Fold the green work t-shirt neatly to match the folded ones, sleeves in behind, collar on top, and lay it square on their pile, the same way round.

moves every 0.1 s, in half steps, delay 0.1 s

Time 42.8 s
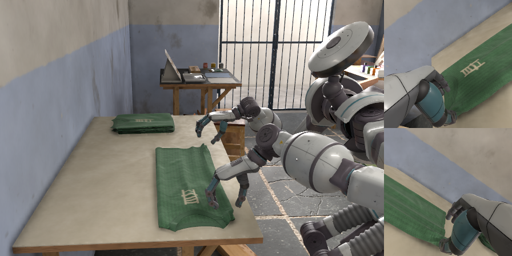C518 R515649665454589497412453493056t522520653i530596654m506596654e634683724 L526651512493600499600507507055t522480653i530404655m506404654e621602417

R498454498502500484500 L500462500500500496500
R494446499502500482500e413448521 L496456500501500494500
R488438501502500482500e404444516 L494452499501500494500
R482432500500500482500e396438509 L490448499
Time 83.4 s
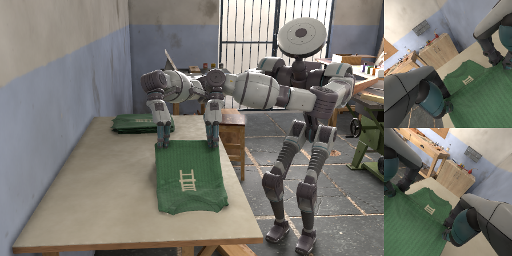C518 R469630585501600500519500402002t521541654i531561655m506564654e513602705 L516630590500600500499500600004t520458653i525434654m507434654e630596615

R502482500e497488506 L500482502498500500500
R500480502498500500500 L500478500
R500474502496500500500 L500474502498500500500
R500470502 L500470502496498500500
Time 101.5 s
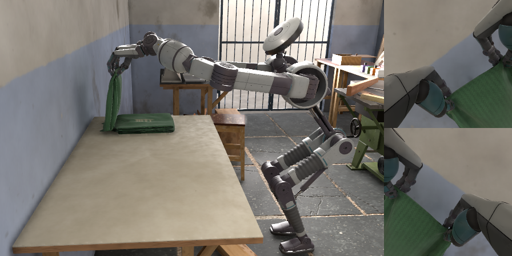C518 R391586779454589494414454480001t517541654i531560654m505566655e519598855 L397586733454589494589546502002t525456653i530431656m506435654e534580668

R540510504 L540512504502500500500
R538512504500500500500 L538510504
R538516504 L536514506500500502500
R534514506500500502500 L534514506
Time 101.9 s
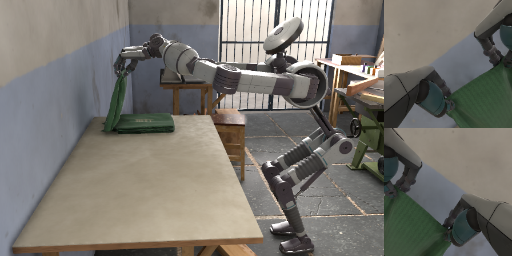C518 R399588780453588494414453481001t517541654i531560654m505566655e522601862 L405588734453588494588547503002t525456653i530431656m506435654e537582661

R534514506 L536516506
R536516506500500502500 L536514504500500502500e513502475
R536516504 L536516506
R536518504500500502500 L536518504500500502500t500469487
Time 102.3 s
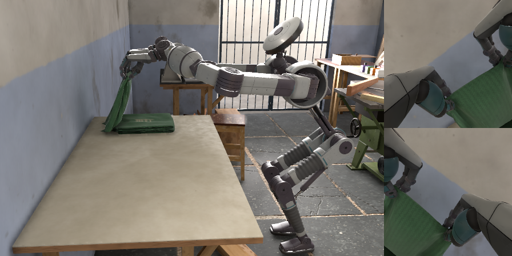C518 R406591781451587494415451481001t517541654i531560654m505566655e524606868 L412591734451587494587549502002t525456653i530431656m506435654e540583656

R534520504e515516530 L534520506
R532520503500500502500e515512530 L530520503500500502500
R528518505500500502500 L528518503500500502500
R524516503 L524514505
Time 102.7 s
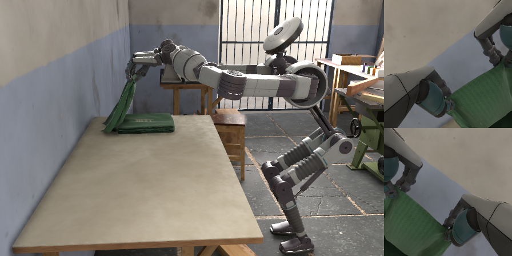C518 R412595782450586494416450481001t517541654i531560654m505566655e527608873 L418595735450586494586550502002t525456653i530431656m506435654e541585652

R518512502498500502500 L520510504500500502500
R512508501 L512508501
R508506501 L508506501
R504502500
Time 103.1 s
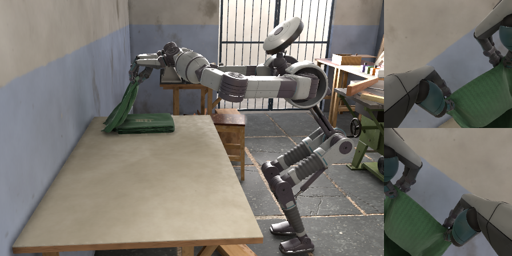C518 R415597782449585493416448481001t517541654i531560654m505566655e529611876 L421597736449585493586552502002t525456653i530431656m506435654e543588650

L502502500
hold
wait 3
R500498498
R500498496 L500498498
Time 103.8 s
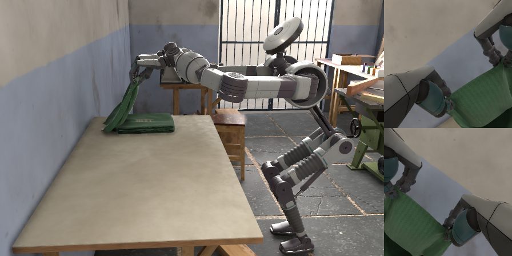C518 R416598782449586493416449481001t517541654i531560654m505566655e529611876 L422598736449586493586551502002t525456653i530431656m506435654e543588650

hold
hold
hold
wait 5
R504502500502498500500 L504502500
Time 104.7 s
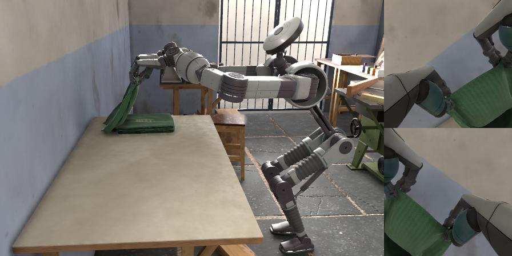C518 R416597782449586493416449481001t517541654i531560654m505566655e529611876 L422597735449586493586551502002t525456653i530431656m506435654e543588650

R506506501 L508504501
R510508501 L512508501
R516510504 L514510501500502502500
R522514504500500502500 L520514502e507502489
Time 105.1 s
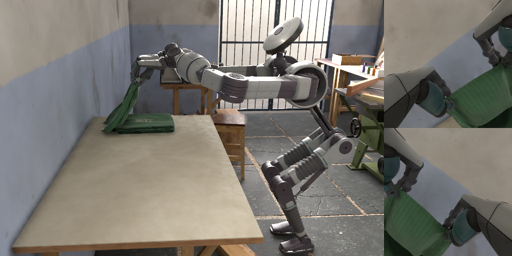C518 R417599782449586494417449480001t517541654i531560654m505566655e529612877 L423599736449586493586552502002t525456653i530431656m506435654e543588649

R526518505 L524516503500500502500e510504485
R530522503500500502500 L530518503e510508485
R532524503500500504500 L534526504500500502500e512516481
R534528504 L536528504500500504500e510516485
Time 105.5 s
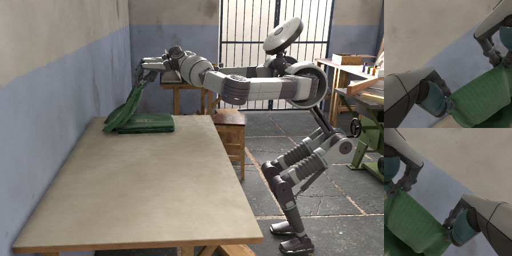C518 R423603783447585494418447480001t517541654i531560654m505566655e531615880 L429603736447585494585553502002t525456653i530431656m506435654e545590646

R536530506500500504500 L536530504500500504500e512514483
R536532506498500504500 L534532506498500504500
R536530506500500504500 L534532506498500504500
R534534504500500502500 L534534506500500504500
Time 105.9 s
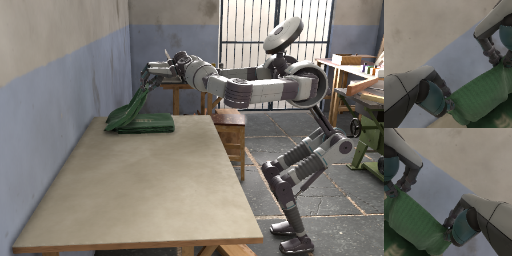C518 R430609784444583493419444481001t517541654i531560654m505566655e536619886 L436609737444583493583556501002t525455653i530431656m506435654e548593642

R532532505500500504500e520518524 L534532504500500504500
R532532505500500504500e522518524 L532532503500500504500
R534532504500500504500e522520522 L532532505500500504500
R532534505500500504500e522522520 L532532505499500506500
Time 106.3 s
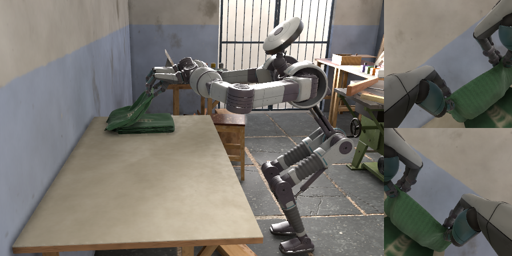C518 R436615785442581493421442481001t517541654i531560654m505566655e540624890 L442615738441581493581559501002t525455653i530431656m506435654e550598639

R530538505499500506500e522524520 L532538503
R530536503499500506500 L528536503500500504500
R530534503498500504500 L528536503499500506500e509520491
R530536503498500504500 L530538505499500506500e507520495
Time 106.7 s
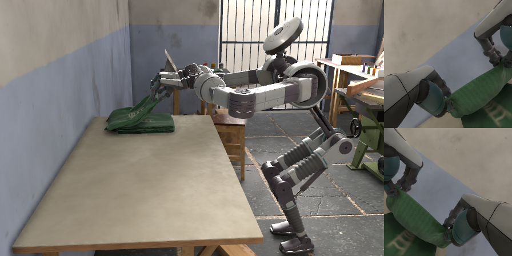C518 R443623785439579492424438481001t517541654i531560654m505566655e545629895 L449623739439579492579562501002t525455653i530431656m506435654e552603637

R528536505499500506500 L530536503499500506500e509520491
R528538505 L530540503498500504500
R528536505500500504500 L528536503498500504500
R528538503499500506500 L526538505500500504500
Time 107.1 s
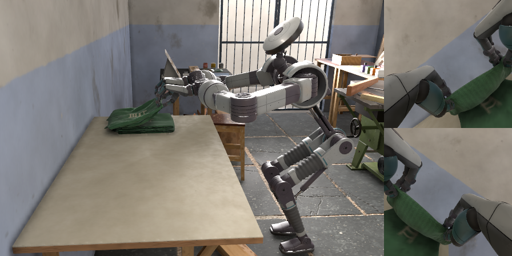C518 R448630786436576492426436481001t517541654i531560654m505566655e549634898 L455630739435576492576565500002t525455653i530431656m506435654e553607635

R528540503 L526538505500500504500
R526538503500500504500 L526536503500500504500e506520497
R524534505499500506500 L526536503500500504500e506518497
R522530502 L522530504499500506500e504518498
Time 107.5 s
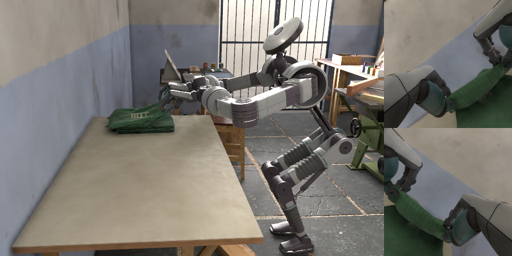C518 R454639787433573492429432482001t517541654i531560654m505566655e556640901 L460639740433573492574568500002t525455653i530431656m506435654e555614634

R520526502500500504500 L518526504
R514520501500500504500 L514522501500500504500
R512518501500500504500e511506507 L512516501
R508510501 L508512501500500502500
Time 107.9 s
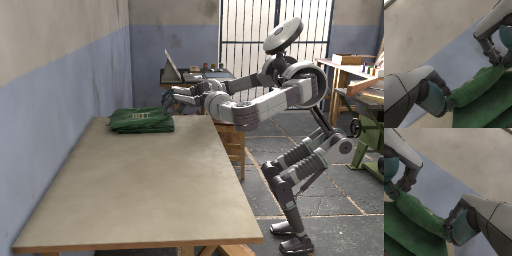C518 R458644787431571491431430482001t517541654i531560654m505566655e559643902 L463644740430571492572570500002t525455653i530431656m506435654e556617634

R506506501 L506506501
R502504500
L500502500
hold
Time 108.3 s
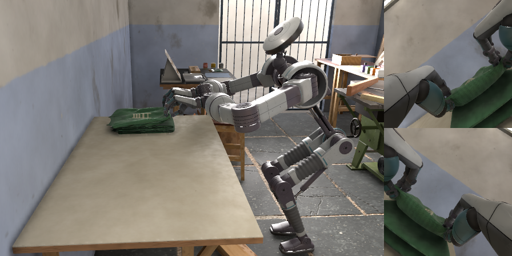C518 R458644787430571492431430482001t517541654i531560654m505566655e559643903 L464644741430571491571570500002t525455653i530431656m506435654e556618634

L500500500
L500498500500500502500
hold
hold
hold
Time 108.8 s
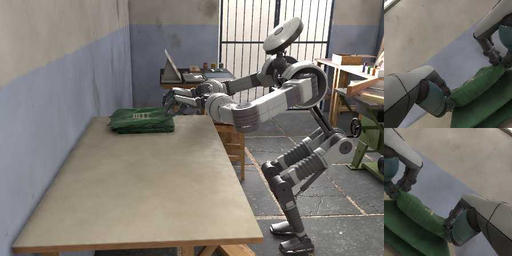C518 R458645787430571492431430482001t517541654i531560654m505566655e559643903 L464644741430571491571571500002t525455653i530431656m506435654e556618634

R502500500498500502500 L502502500
R504502500498500504500 L504502502
R506504501498500504500 L506504503500498502500
R506506501 L508506503500498504500
